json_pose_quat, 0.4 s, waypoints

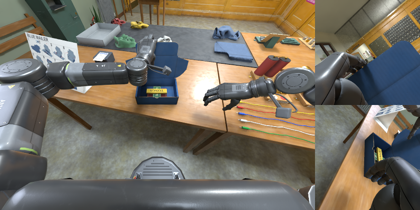R 351 -259 162, 11 7 -99, 30 95 10, 68, tips 15 5 125, 21 88 126, 4 88 125, -13 89 122, -27 90 109. L 600 19 263, 75 -13 -65, -64 11 -76, 96, tips 15 12 123, 21 -106 124, 4 -106 126, -12 -107 122, -28 -104 102. Base. Head 0 53. Camera 87 -2 547, 57 0 -82, 0 -100 0
{"right": {"position": [0.351, -0.259, 0.162], "rotation": [0.050, 0.155, 0.986, 0.045], "gripper": 0.068, "thumb": [0.015, 0.005, 0.125], "index": [0.021, 0.088, 0.126], "middle": [0.004, 0.088, 0.125], "ring": [-0.013, 0.089, 0.122], "little": [-0.027, 0.090, 0.109]}, "left": {"position": [0.600, 0.019, 0.263], "rotation": [0.272, -0.586, 0.692, -0.322], "gripper": 0.096, "thumb": [0.015, 0.012, 0.123], "index": [0.021, -0.106, 0.124], "middle": [0.004, -0.106, 0.126], "ring": [-0.012, -0.107, 0.122], "little": [-0.028, -0.104, 0.102]}, "base": [0.000, 0.000, 0.000], "head": [0.002, 0.919]}

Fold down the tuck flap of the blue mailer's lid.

{"right": {"position": [0.350, -0.259, 0.163], "middle": [0.004, 0.089, 0.126], "little": [-0.028, 0.091, 0.109]}, "left": {"position": [0.586, 0.018, 0.253], "rotation": [0.286, -0.579, 0.684, -0.340], "little": [-0.028, -0.105, 0.102]}, "base": [0.001, 0.000, 0.000], "head": [0.004, 0.917]}
